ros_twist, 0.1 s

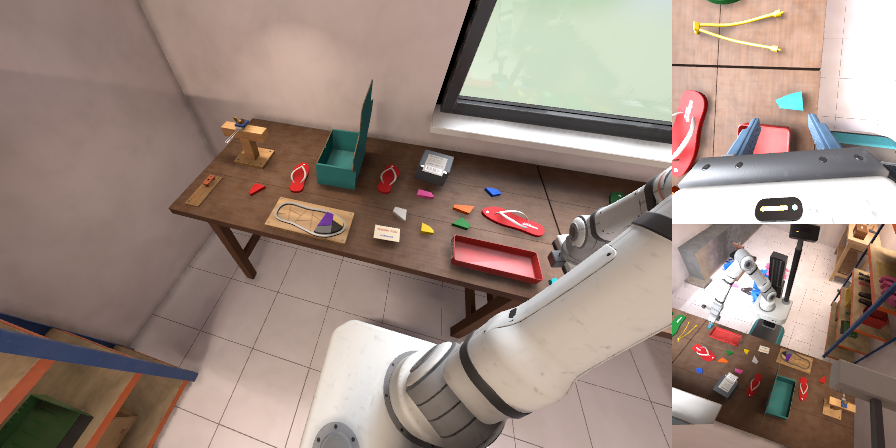R 446 -341 81, 14 -35 -92, -98 -16 -9, 69. Base. Camera -5 171 685, 58 17 -80, 28 -96 0

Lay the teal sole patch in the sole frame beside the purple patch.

twist: {linear: {x: 0.000, y: -0.095, z: -0.061}, angular: {x: -0.17, y: 0.18, z: 0.01}}
gripper: {position: 0.068}
cmd_vel: {linear: {x: 0.000, y: 0.000}, angular: {z: 0.00}}
